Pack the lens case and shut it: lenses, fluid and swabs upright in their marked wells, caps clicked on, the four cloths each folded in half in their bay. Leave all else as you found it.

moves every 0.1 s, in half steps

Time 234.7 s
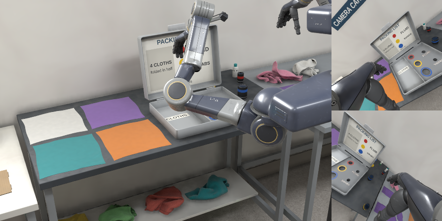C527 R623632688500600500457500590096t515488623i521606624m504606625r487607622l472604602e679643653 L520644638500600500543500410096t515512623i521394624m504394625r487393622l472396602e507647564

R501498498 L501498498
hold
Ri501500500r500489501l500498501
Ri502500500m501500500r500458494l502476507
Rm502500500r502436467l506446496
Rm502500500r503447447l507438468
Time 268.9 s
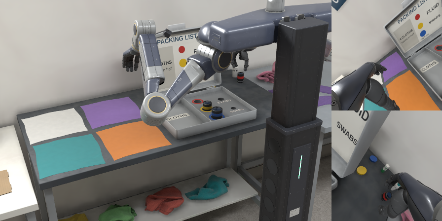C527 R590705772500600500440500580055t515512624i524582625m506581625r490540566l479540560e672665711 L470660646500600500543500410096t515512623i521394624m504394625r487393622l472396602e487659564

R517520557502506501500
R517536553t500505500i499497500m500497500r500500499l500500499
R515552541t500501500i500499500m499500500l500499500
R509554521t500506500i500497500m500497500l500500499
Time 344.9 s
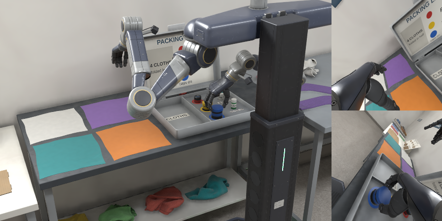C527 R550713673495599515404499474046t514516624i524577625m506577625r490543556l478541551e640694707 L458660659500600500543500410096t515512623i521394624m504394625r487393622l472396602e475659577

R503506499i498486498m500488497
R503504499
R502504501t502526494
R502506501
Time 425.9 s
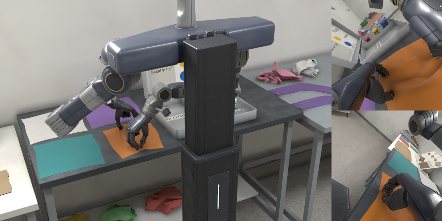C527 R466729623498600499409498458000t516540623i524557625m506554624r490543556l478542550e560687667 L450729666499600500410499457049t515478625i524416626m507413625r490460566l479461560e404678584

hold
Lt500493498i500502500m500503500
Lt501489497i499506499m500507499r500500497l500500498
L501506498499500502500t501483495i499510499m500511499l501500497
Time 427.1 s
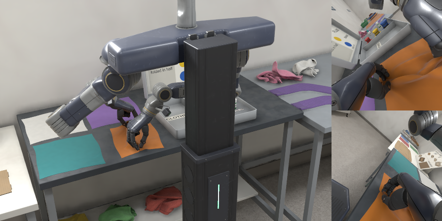C527 R466729623498600499409498458000t516540623i524557625m506554624r490543556l478542550e561687667 L451729666500600500410500457011t517452619i523422625m506429624r490460559l479460553e405679584

Lt499497499i499512498r500499498
Li499512498m500503499r500499499l500499499
Lt500497499i499512498m500503499r500499499l500499499
hold
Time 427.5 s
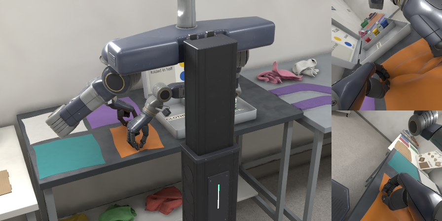C527 R466729623498600499409498458000t516540623i524557625m506554624r490543556l478542550e560687667 L450729666500600500410500457005t517449618i523427625m506432623r490458557l478459551e405679584

Lt500498500r499499499
Lt500498500i499509499r499499499
Lm500502500
L495506496t500498500i499509499
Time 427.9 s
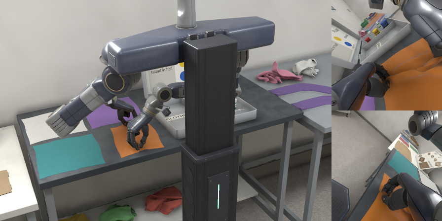C527 R466729623498600499409498458000t516540623i524557625m506554624r490543556l478542550e560687667 L451729666500600500410500457001t517447618i523429625m506434623r490458556l478459551e405679584

Lm500502500r500499500
Lt500498500i499509499m500502500
Lt500497499
Li499509498m500503499
Lt500496499i500510498
hold
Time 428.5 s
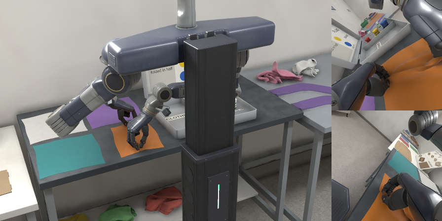C527 R466729623498600499409498458000t516540623i524557625m506554624r490543556l478542550e560687667 L450729666500600500410500457000t517446619i524431625m506434623r490457556l478459551e405679584

hold
R503500499t501511496i498493497m499495498r500500501l500500501 L495504496t500496498i499510498m500504499
R503496499503498497500t501514495i498491497m499493497 L495498496
R503488499 L497490497
R503480499t501514494r500501499 L501480498t500495498i499509498
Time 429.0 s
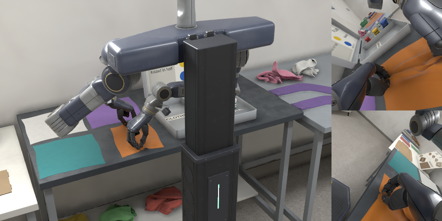C527 R466728624499600500410500457000t516541623i523555625m506554624r490543557l478542551e559686668 L450728666499600499410499457000t517447619i524433625m506434624r490457556l478459551e404678584

R503474497501500498500t501515494i498492497m500492497 L503474499
R507472499 L505472498
R510472502 L506472500t500494497m500505498
R511472505i499491497 L506472502
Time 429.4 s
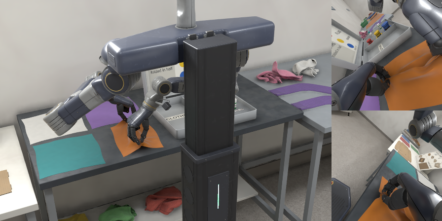C527 R468722624500600500410500457000t516540623i523555625m506554625r490544556l478542551e559685670 L450723666499600499410499457000t517447619i524433625m506434624r490457556l478459551e403676585

R511474505t501516494m499492496 L506472500
R510474502 L507472499
R508472501 L504472500e491484507
R508472501m500491496 L503472499
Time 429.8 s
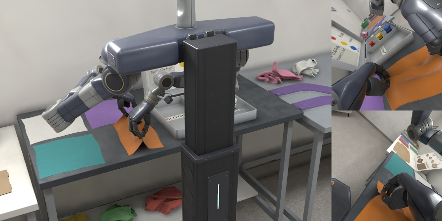C527 R469716625500600500410500457000t516540623i524555625m505554625r490544556l478542551e559683671 L451716666499600499410499457000t517447619i524433625m506435624r490457556l478459551e401673587

R506472500 L501472498
R506472500t501517493i498491496 L502470501
R506472500 L503470499
R506472500 L503472499
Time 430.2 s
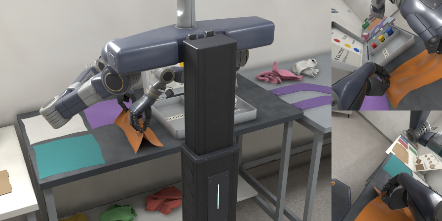C527 R470710625500600500410500457000t516540623i524555625m506553625r490544556l478542551e558681673 L451710667499600499410499457000t517447619i524433625m506435624r490457556l478459551e400671588

R506472500 L503472499
R506472500 L503472499
R504472500e492482514 L501472498
R504472500 L501472498
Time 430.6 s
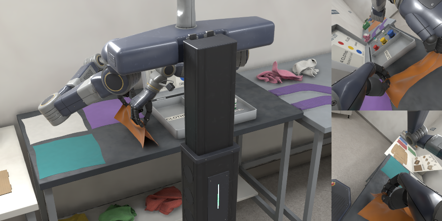C527 R471704626500600500410500457000t516540623i524555625m506553625r490544556l478542551e557678675 L451704667499600499410499457000t517447619i524433625m506435624r490457556l478459551e399668589

R504474500 L503474499
R503476497 L503476499
R503482499 L501482498
R503488499 L501488498e494488504
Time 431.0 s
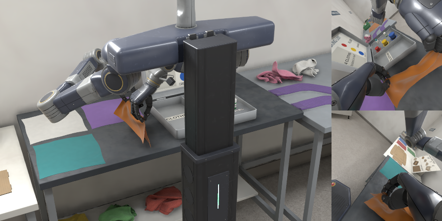C527 R472699626500600500410500457000t516540623i524555625m506553625r490544556l478542551e555676677 L451699667499600499410499457000t517447619i524433625m506435624r490457556l478459551e398666590

R501494498 L502492501
hold
hold
R503498499
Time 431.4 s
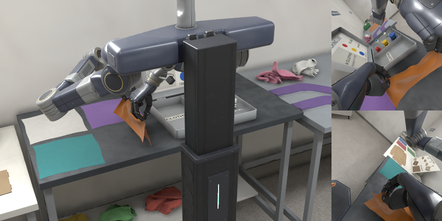C527 R472698626500600500410500457000t516540623i524555625m506553625r490544556l478542551e554676678 L451698667499600499410499457000t517447619i524433625m506435624r490457556l478459551e397665591

hold
hold
hold
hold
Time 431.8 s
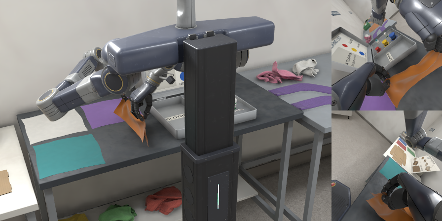C527 R472698626500600500410500457000t516540623i524555625m506553625r490544556l478542551e554676678 L451698667499600499410499457000t517447619i524433625m506435624r490457556l478459551e397665591

hold
hold
hold
hold
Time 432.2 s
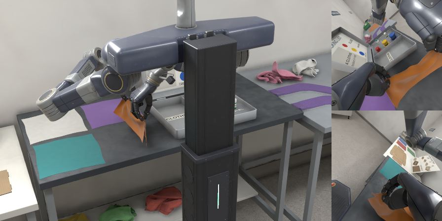C527 R472698626500600500410500457000t516540623i524555625m506553625r490544556l478542551e554676678 L451698667499600499410499457000t517447619i524433625m506435624r490457556l478459551e397665591

hold
hold
hold
hold
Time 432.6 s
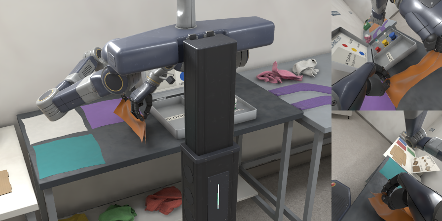C527 R472698626500600500410500457000t516540623i524555625m506553625r490544556l478542551e554676678 L451698667499600499410499457000t517447619i524433625m506435624r490457556l478459551e397665591

hold
hold
hold
hold
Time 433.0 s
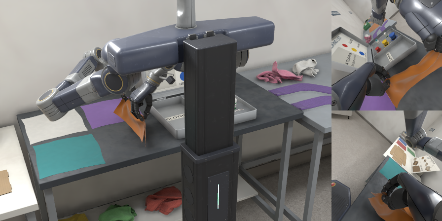C527 R472698626500600500410500457000t516540623i524555625m506553625r490544556l478542551e554676678 L451698667499600499410499457000t517447619i524433625m506435624r490457556l478459551e397665591

hold
hold
R505500504 L506500502
R511502511 L509502508
R516504518 L515502517
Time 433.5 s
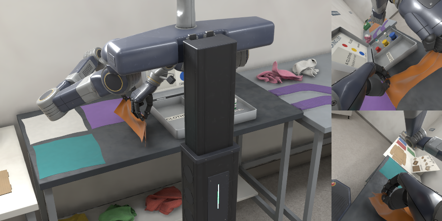C527 R473698627500600500410501457000t516540623i524555625m506553625r490544556l478542551e556676677 L452699668499600499410499457000t517447619i524433625m506435624r490457556l478459551e398665592

R519504521 L518504523
R521504522 L520506524
R522506525 L522506525503500499500
R524508525 L522506525
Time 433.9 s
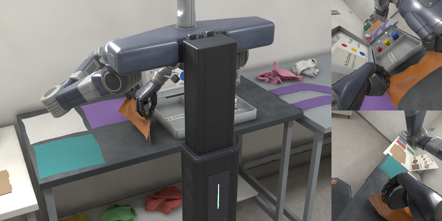C527 R477699633500600500410500457000t516540623i524555625m506553625r490544556l478542551e564677676 L456700674499600500410499457000t517447619i524433625m506435624r490457556l478459551e400665597

R525508524 L523506523
R524508521 L524508521
R524508521499500502500e541496489 L524508521
R526508522 L525508519501500498500
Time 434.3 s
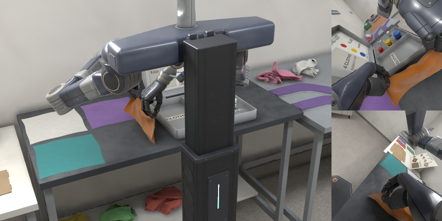C527 R482701638499600500410499457000t516540623i524555625m506553625r490544556l478542551e573677674 L461702679500600500410500457000t517447619i524433625m506435624r490457556l478459551e403665603

R526508520 L525508517
R526508515 L524508515
R527510514 L525510513e511496520
R527510514 L528510512e511496520
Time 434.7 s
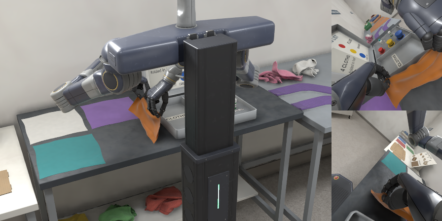C527 R488704642499600500410499457000t516540623i524555625m506553625r490544556l478542551e582677670 L466704683500600500410500457000t517447619i524433625m506435624r490457556l478459551e406665608

R529510512 L528510512e512500518
R529510512 L528510512
R528512512 L528510510
R528514512 L528512510
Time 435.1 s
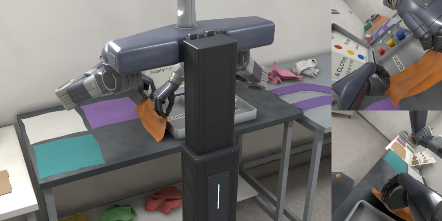C527 R494706646499600500410499457000t516540623i524555625m506553625r490544556l478542551e590677665 L473707686500600500410500457000t517447619i524433625m506435624r490457556l478459551e409665612

R528514510 L528514512
R528514510 L528514512
R529514512 L528512510
R529514512 L528512510
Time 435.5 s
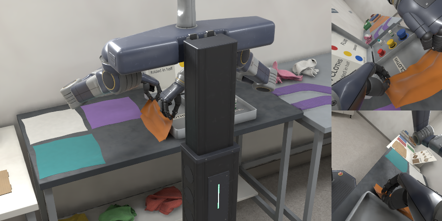C527 R500709649499600500410499457000t516540623i524555625m506553625r490544556l478542551e598677660 L479710689500600500410500457000t517447619i524433625m506435624r490457556l478459551e413666616

R528512512 L527514509
R528514512 L527514509
R528514510 L526512511
R528514510 L526512511e516496518
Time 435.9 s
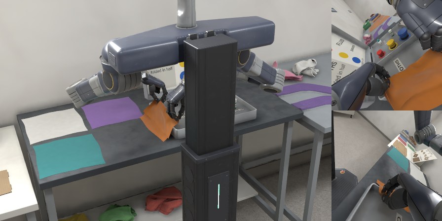C527 R507713652499600500410499457000t516540623i524555625m506553625r490544556l478542551e604676654 L485713692500600500410500457000t517447619i524433625m506435624r490457556l478459551e417667619

R526514511 L527514509
R526516511 L527514509
R526516511 L526516511
R527516509 L525516508
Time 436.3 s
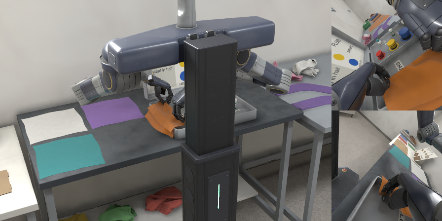C527 R513716655499600500410499457000t516540623i524555625m506553625r490544556l478542551e609674649 L491717695500600500410500457000t517447619i524433625m506435624r490457556l478459551e421667623

R525518508 L525518508
R524520510 L522518509
R524520510 L522518509
R525518508 L525516508
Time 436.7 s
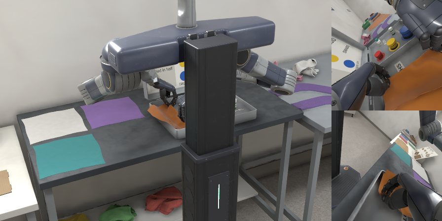C527 R518721657499600500410499457000t516540623i524555625m506553625r490544556l478542551e612673644 L496721697500600500410500457000t517447619i524433625m506435624r490457556l478459551e426668626

R526516511 L525516508
R526516511 L524514510
R527514509 L526512511
R523512508 L523510508
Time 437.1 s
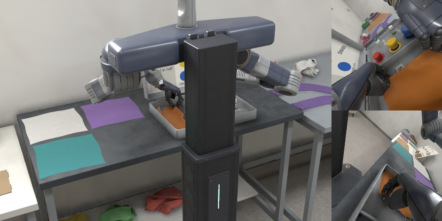C527 R524725660499600500410499457000t516540623i524555625m506553625r490544556l478542551e615672639 L502725700500600500410500457000t517447619i524433625m506435624r490457556l478459551e432669629

R519508506 L519508506e517494511
R513506505 L514506504
R507504503 L508502501
R504500500 L503500499
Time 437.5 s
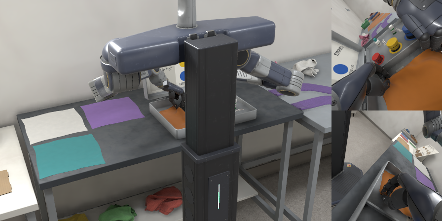C527 R528726662499600500410499457000t516540623i524555625m506553625r490544556l478542551e616672638 L505726702500600500410500457000t517447619i524433625m506435624r490457556l478459551e435668631

hold
hold
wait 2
L497500497
R497500497
